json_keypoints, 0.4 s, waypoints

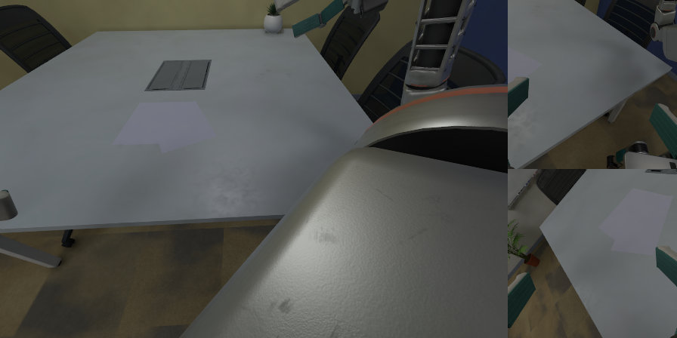R 451 -445 393, 77 47 -44, 27 -85 -45, 144. L 487 20 335, -1 -91 -42, -100 0 1, 144. Camera 188 -58 487, 43 -48 -76, -74 -67 0
{"right": {"points": [359.3, -501.0, 445.1, 429.5, -374.7, 429.4, 473.2, -514.5, 356.0]}, "left": {"points": [487.6, 129.4, 385.7, 404.9, 20.6, 336.4, 568.9, 20.4, 334.2]}}

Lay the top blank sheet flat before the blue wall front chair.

{"right": {"points": [510.3, -464.0, 417.5, 563.3, -328.9, 423.0, 602.3, -438.8, 307.9]}, "left": {"points": [488.1, 129.4, 385.5, 405.2, 20.6, 336.4, 569.1, 20.3, 333.9]}}
